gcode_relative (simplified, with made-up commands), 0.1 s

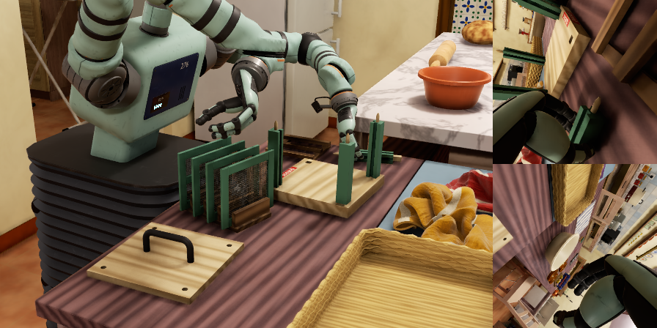R 474 -375 240, -49 -80 -34, 87 -48 -12, 33, tips 12 16 104, 18 62 105, 3 62 105. L 541 186 15, 42 12 -90, -27 96 0, 21, tips 13 -21 104, 18 -54 105, 3 -54 105. Base. Camera 986 -1212 564, -44 82 -37, 88 47 0

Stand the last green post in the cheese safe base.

T2 G91 G1 X0.0 Y0.0 Z0.0 A0.0 B0.0 C0.0 S6.8
T2 M100 (thumb) 0.0 -5.8 -0.8
T2 M100 (index) 0.0 -1.4 -0.8
T2 M100 (middle) -0.1 3.3 -0.2
